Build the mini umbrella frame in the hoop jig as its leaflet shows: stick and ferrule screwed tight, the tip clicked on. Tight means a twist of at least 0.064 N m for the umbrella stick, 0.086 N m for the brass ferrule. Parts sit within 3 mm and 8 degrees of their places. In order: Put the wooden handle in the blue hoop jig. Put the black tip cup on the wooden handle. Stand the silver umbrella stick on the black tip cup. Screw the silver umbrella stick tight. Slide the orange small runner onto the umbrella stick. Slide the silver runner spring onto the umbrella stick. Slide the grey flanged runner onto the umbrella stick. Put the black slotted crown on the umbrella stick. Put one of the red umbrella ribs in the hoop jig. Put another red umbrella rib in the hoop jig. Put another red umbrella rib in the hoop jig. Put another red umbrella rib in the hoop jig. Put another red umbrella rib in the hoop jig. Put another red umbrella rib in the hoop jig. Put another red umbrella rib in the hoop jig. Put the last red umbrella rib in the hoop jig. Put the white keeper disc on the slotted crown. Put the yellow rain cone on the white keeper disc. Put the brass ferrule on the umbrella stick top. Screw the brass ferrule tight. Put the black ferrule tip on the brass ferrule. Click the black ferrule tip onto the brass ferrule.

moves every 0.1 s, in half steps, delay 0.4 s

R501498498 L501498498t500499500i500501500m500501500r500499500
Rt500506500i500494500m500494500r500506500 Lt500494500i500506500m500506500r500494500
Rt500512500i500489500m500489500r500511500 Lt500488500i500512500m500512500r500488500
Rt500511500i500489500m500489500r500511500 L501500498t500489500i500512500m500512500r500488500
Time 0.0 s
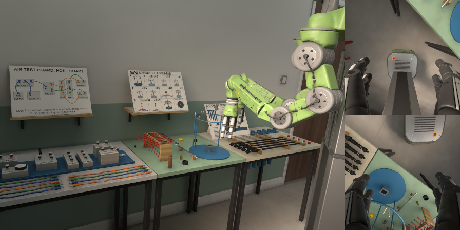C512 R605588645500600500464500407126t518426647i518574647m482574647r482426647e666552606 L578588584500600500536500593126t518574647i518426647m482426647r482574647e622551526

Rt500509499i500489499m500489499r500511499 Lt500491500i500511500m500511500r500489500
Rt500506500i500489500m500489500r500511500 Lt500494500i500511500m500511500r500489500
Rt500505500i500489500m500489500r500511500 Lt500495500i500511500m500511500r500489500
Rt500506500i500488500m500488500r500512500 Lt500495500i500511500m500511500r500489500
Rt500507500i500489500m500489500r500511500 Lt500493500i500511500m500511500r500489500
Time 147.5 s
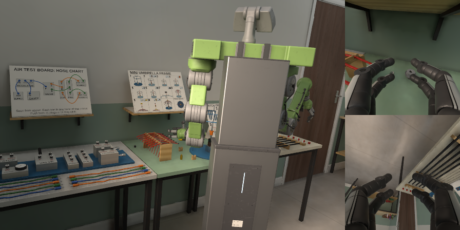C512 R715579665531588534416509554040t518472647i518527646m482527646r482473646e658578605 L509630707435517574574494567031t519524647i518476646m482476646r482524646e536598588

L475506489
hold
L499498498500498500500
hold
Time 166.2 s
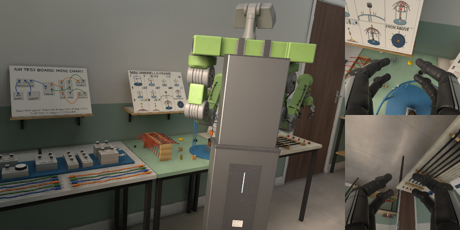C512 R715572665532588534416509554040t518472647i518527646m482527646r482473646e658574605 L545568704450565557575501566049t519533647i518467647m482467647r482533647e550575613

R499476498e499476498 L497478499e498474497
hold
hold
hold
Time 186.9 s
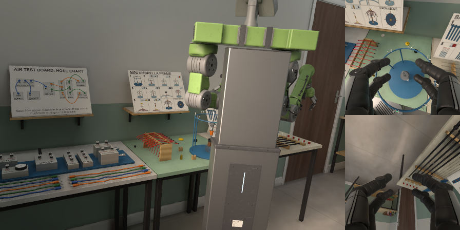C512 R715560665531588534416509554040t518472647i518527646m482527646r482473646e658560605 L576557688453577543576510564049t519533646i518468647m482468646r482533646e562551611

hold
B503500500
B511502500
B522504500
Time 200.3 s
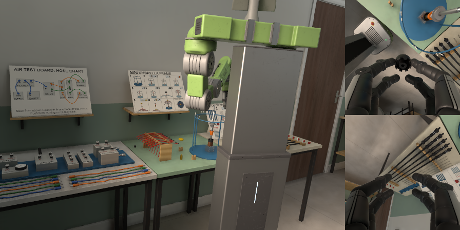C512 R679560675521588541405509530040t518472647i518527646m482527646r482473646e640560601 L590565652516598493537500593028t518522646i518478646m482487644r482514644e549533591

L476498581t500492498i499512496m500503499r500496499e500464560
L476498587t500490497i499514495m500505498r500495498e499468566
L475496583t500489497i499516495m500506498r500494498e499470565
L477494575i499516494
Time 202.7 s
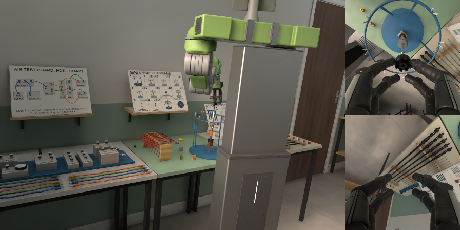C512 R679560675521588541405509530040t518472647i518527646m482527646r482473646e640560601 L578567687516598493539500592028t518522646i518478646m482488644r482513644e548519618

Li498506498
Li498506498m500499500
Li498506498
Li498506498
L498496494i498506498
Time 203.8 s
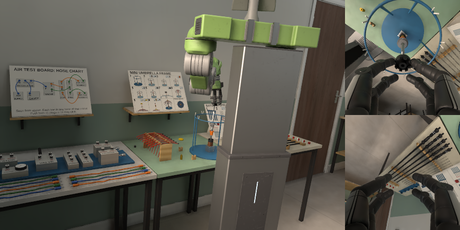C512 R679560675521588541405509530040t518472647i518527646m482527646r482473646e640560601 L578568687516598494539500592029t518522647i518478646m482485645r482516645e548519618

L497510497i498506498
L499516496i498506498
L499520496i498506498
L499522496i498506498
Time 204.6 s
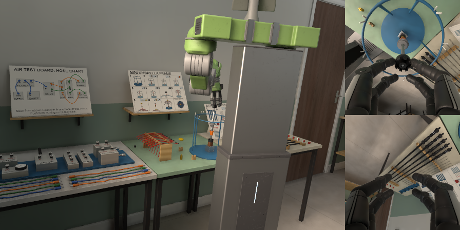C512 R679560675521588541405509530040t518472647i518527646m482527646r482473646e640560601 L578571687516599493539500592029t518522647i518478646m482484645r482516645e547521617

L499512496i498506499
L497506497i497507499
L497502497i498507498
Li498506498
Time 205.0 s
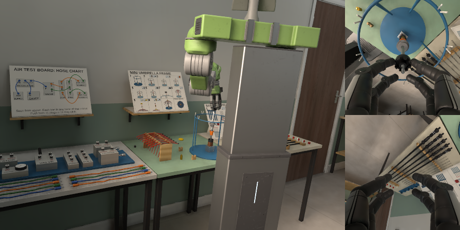C512 R679560675521588541405509530040t518472647i518527646m482527646r482473646e640560601 L578576687516599493539500592029t518522647i518478646m482484645r482516645e547524617

Li498506498
Li498506498
Li498506499
Lt500498499i499503499
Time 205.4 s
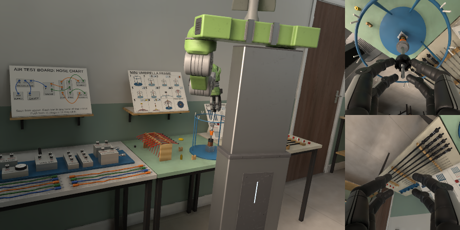C512 R679560675521588541405509530040t518472647i518527646m482527646r482473646e640560601 L578578687516598493539500592028t518522647i518478647m482484645r482516645e547526617

Lt500499500i500500501
Lt500501500i500499500m500499500r500501500
Lt500502500i500498500m500498500r500502500
Lt500503500i500498499m500497500r500503500
Lt500503500i500497500m500496500r500504500
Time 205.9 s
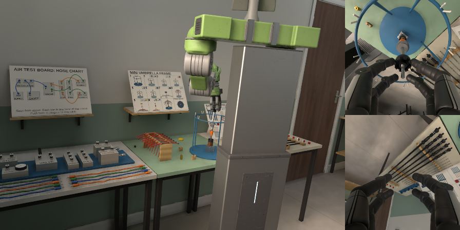C512 R679560675521588541405509530040t518472647i518527646m482527646r482473646e640560601 L578578687516599494539500592029t518522647i518478646m482484645r482516645e547526617

Lt500508500i500492500m500488501r500511501
Lt500506500i500493500m500488501r500512501
Li500495500m500490501
hold
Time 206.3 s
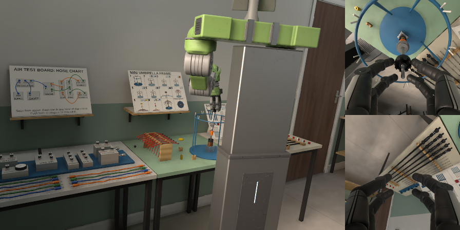C512 R679560675521588541405509530040t518472647i518527646m482527646r482473646e640560601 L578578687516599494539500592033t518525647i518476647m482483645r482518645e547526617

Lm500497500r500503500
hold
Lm500499500
hold
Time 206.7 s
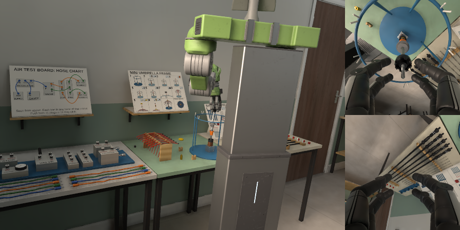C512 R679560675521588541405509530040t518472647i518527646m482527646r482473646e640560601 L578578687516599494539500592046t518531647i518469647m482473646r482527646e547526617

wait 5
L499496496
L497494497
L495488497
L491480498
L487468499
L488466501
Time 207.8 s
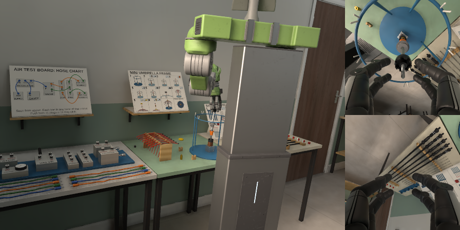C512 R679560675521588541405509530040t518472647i518527646m482527646r482473646e640560601 L578578687516599494539500592047t518531647i518469647m482469646r482531646e547526617

L490470501
L493482498
hold
hold
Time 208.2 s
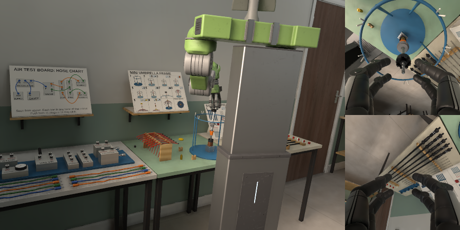C512 R679560675521588541405509530040t518472647i518527646m482527646r482473646e640560601 L577573688516599494539500592047t518531647i518469647m482469646r482531646e547523617

hold
L484488500502492499500t500494499i500505500m500505500r500495500
L465480501502482499500t500488499i500511500m500511500r500490500
L441482495501474498500t500488500i500512500m500511500r500489500
L424494486501470498500t500489500i500512500m500511500r500489500
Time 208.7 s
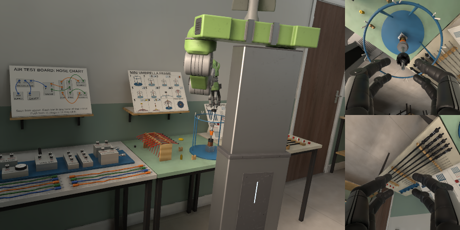C512 R679560675521588541405509530040t518472647i518527646m482527646r482473646e640560601 L576570688516599494539500592047t518531647i518469647m482469646r482531646e546521618

L414516467502472499500t500499500i500502500m500502500r500499500
L413538453500476500500t500495498i500509497m500509498r500492498
L414550445499480498500t500497500i500504500m500503500r500497500
L414554443499480498500m500504501
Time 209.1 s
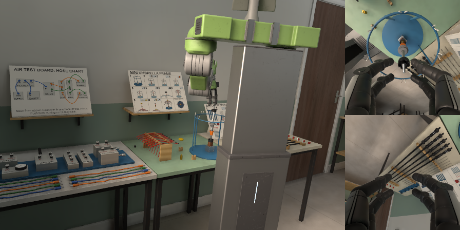C512 R679560675521589541405509530040t518472647i518527646m482527646r482473646e640560601 L570568689517598497528499596029t518521646i518477647m482477646r482524646e542522617

L414554443498482499500m500501501r500498501
L414554443498482499500t500497499i500505498m500505498r500495499
L414554443498480501500t500491497i500513495m500513495r500487496
L414556443498480501500t500500501i500499500m500499500r500499500
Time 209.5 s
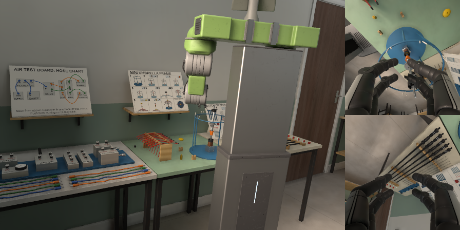C512 R679560675521589541405509530040t518472647i518527646m482527646r482473646e640560601 L552574681519598501510497599014t518515645i518485645m482485645r482517645e533534606

L416556442498480499500m500496502
L416554442498478499500t500505502
L414554443498478499500
L414554445498478499500
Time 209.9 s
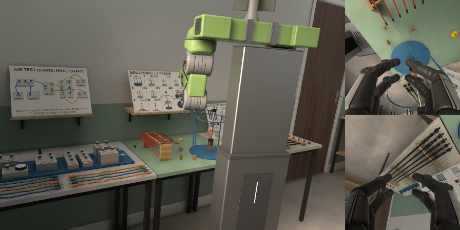C512 R679560675521589541405509530040t518472647i518527646m482527646r482473646e640560601 L534585669520598504495497600005t518511645i518490645m482490645r482512645e525546593

L416554444498478499500r500501501
L416554442498478501500
L418554442500480500500
L418554443500480500500
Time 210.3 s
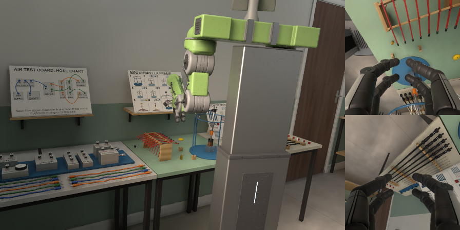C512 R679560674521588541405509530040t518472647i518527646m482527646r482473646e640560601 L516597658520598506479498598012t518514647i518486646m482486646r482513646e519555581

L418552443498480499500
L423548446498482499500
L439538459500486500500
L459524472501492502500
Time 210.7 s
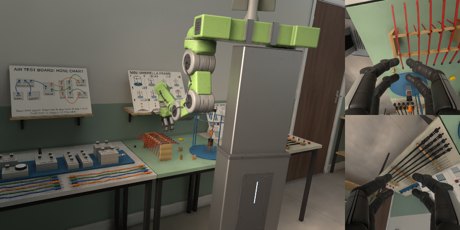C512 R679560675521588541405509530040t518472647i518527646m482527646r482473646e640560602 L498608646520597509464499593012t518514647i518486646m482486647r482514647e516562571

L479510485501496502500
hold
hold
hold
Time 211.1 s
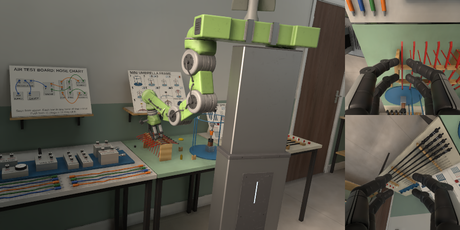C512 R679560674521588541405509530040t518472647i518527646m482527646r482473646e640560602 L483618636521597511453500588012t518514647i518486646m482486647r482514647e513566566

hold
L500500500
hold
L502500499
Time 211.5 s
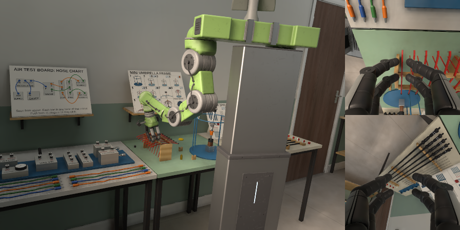C512 R679560674521588541405509530040t518472647i518527646m482527646r482473646e640560602 L480620634520597511451500587012t518514647i518486646m482486647r482514647e513566565

hold
hold
hold
L502508499
L506520500
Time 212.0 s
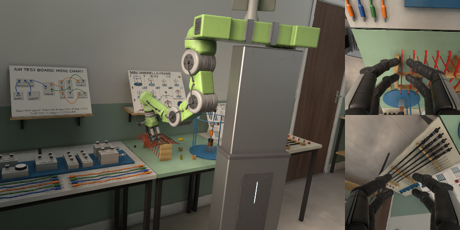C512 R679560674521588541405509530040t518472647i518527646m482527646r482473646e640560602 L481620635520597511451500587012t518514647i518486646m482486647r482514647e513566565

L509530502498500501500
L509534502
L506528500
L506518498
hold
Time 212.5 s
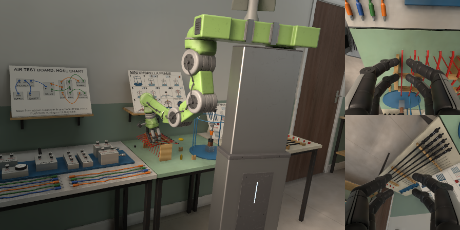C512 R679560674521588541405509530040t518472647i518527646m482527646r482473646e640560602 L481623635520597511451500587012t518514647i518486646m482486647r482514647e513567565

hold
L499500498
Lt500497500i500502501m500503500r500497500
Lt500494500i500504501m500505500r500494500
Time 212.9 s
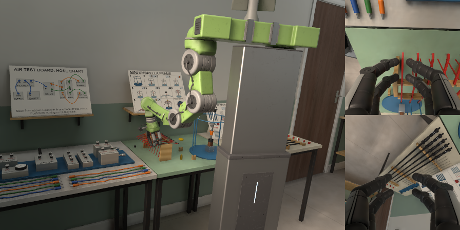C512 R679560675521588541405509530040t518472647i518527646m482527646r482473646e640560602 L483628635520598510451501587012t518514647i518486646m482486647r482514647e514569565

hold
Lt500494500i500506500m500505500r500494500
Lt500495500i500506500m500505500r500494500
Lt500499500i500506500m500501500
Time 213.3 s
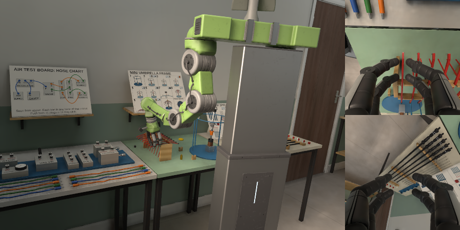C512 R679560674521588541405509530040t518472647i518527646m482527646r482473646e640560602 L483628635520598510451501587010t518513647i518486647m482487647r482513647e514569565

Lt500495497i500508496m500507496r500492496
Lt500490494i500515491m500515492r500485492
Lt500485492i500520488m500521489r500480488
Lm500520490
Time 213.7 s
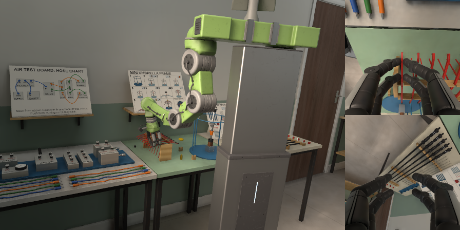C512 R679560674521588541405509530040t518472647i518527646m482527646r482473646e640560602 L483628635519598510451500587001t518507648i518490648m482491647r482508648e514569565

Li500519490r500481490
L499498498r500482490
L500494500
L502484499
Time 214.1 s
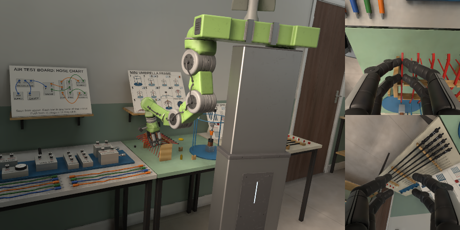C512 R679560675521588541405509530040t518472647i518527646m482527646r482473646e640560602 L483628635519598510451500587000t518506646i518492646m482492646r482506646e514569565

L507466502
L514446505
L517424508
L522410511
L527406515502506499500
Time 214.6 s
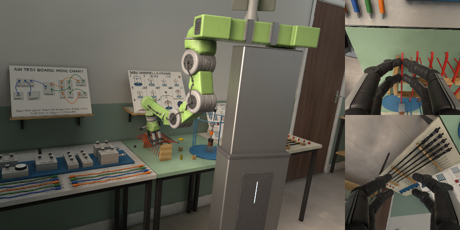C512 R679560675521588541405509530040t518472647i518527646m482527646r482473646e640560602 L483626636519598511451500587000t518506646i518492646m482492646r482506646e514569565

L533410522504514501500
L547422535508528506500
L558432546511542509500
L566438552511552511500
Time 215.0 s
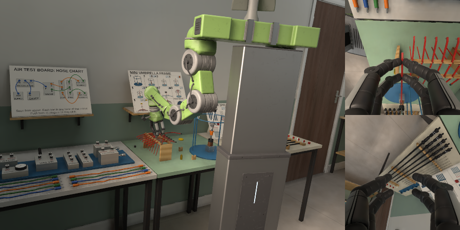C512 R679560674521588541405509530040t518472647i518527646m482527646r482473646e640560602 L487610638519598511451500587000t518506646i518492646m482492646r482506646e514564566

L569440556514554513500
L569440556516556514500
L571440555516556512500
L571440555516556512500
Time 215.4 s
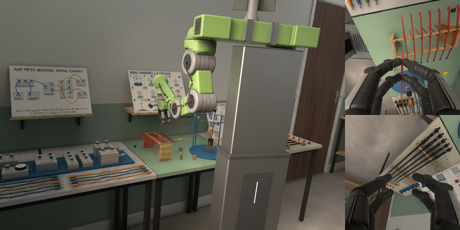C512 R679560674521588541405509530040t518472647i518527646m482527646r482473646e640560602 L497594646516598513473492596000t518506646i518492646m482492646r482506646e516558570

L571440555516554512500
L572442553516554512500
L572444551516556512500
L570452543514556515500
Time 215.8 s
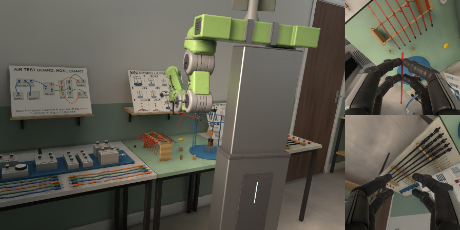C512 R679560675521588541405509530040t518472647i518527646m482527646r482473646e640560602 L510583657513598516510482598000t518506646i518492646m482492646r482506646e519551577

L569460533514556515500
L568468523512554515500
L566474515512554515500
L565476511513556517500
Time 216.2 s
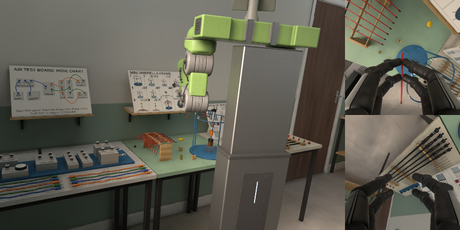C512 R679560675521588541405509530040t518472647i518527646m482527646r482473646e640560602 L528570671511597522554475580000t518506646i518492646m482492646r482506646e524544586

L565478511513556517500
L566486505511554516500
L567494494511554516500
L567500486511556516500
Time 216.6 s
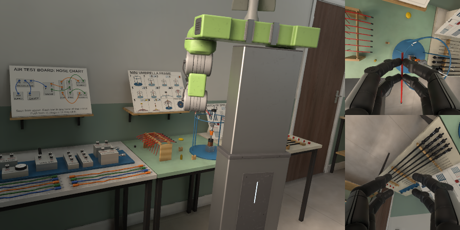C512 R679560675521588541405509530040t518472647i518527646m482527646r482473646e640560601 L542564676509596527584478550000t518506646i518492646m482492646r482506646e530539590

L567506480512554515500
L561516479511548516500
L552526486508542512500
L534540497506528507500
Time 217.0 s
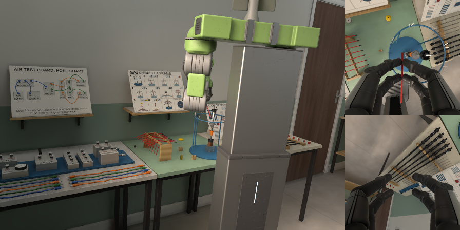C512 R679560675521588541405509530040t518472647i518527646m482527646r482473646e640560601 L557562677508595530599488511000t518506646i518492646m482492646r482506646e536537590

L519552507503514503500
L508548508
L504534505
L501516502
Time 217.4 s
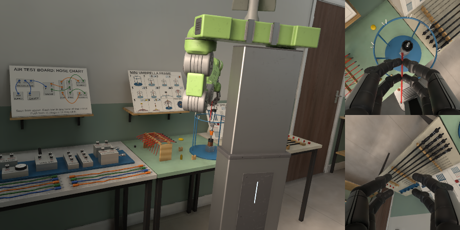C512 R679560674521588541405509530040t518472647i518527646m482527646r482473646e640560601 L569566674509594534597499477000t518506646i518492646m482492646r482506646e541539587

hold
L497496497502500499500
L497498497e498496499
Le500494500
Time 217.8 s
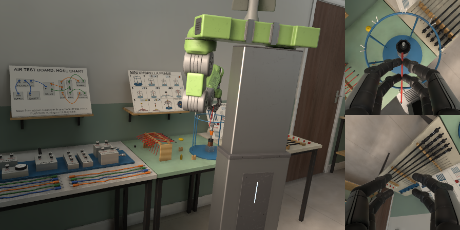C512 R679560675521589541405509530040t518472647i518527646m482527646r482473646e640560602 L571575676509594534596500474000t518506646i518492646m482492646r482506646e542543587

hold
hold
L499502498
L502506499
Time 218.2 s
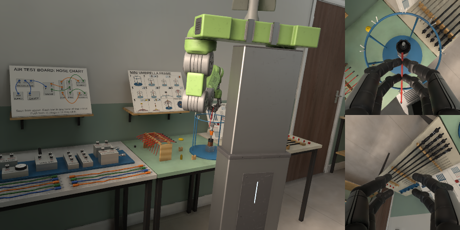C512 R679560674521588541405509530040t518472647i518527646m482527646r482473646e640560601 L571575676509593535596500473000t518506646i518492646m482492646r482506646e541544586

L502508501
L502510501
L500508500
L499506498
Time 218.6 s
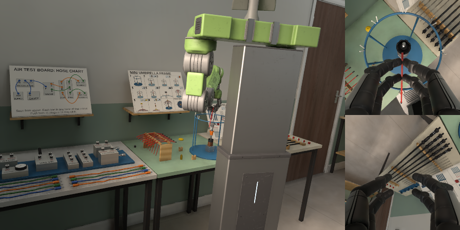C512 R679560675521588541405509530040t518472647i518527646m482527646r482473646e640560601 L571576676509593534596500474000t518506646i518492646m482492646r482506646e541543586

hold
hold
hold
hold
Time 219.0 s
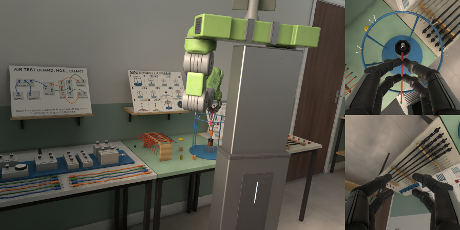C512 R679560675521588541405509530040t518472647i518527646m482527646r482473646e640560601 L572578677509593534596500474000t518506646i518492646m482492646r482506646e542544586

hold
L497498497
hold
hold
Li500518491
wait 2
L499500498
L500502500
L501502502
L499502502
L498504501
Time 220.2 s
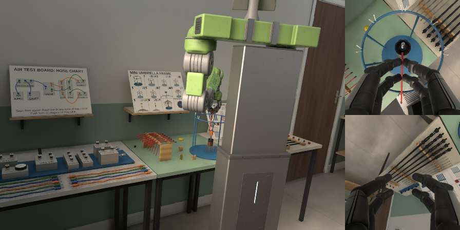C512 R679560675521588541405509530040t518472647i518527646m482527646r482473646e640560601 L572578677509593534596500474000t518506646i518492646m482492646r482506646e542545586

L497506497
L498504494
L498502494
L498500494
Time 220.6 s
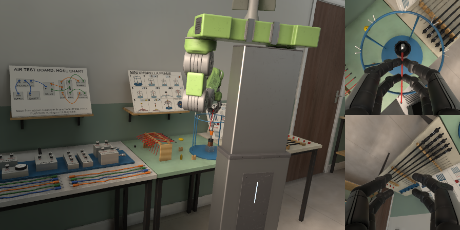C512 R679560675521588541405509530040t518472647i518527646m482527646r482473646e640560601 L572579678509593534596500474000t518506646i518492646m482492646r482506646e542545587

hold
hold
hold
Lt500493497i500509496m500510496r500491496
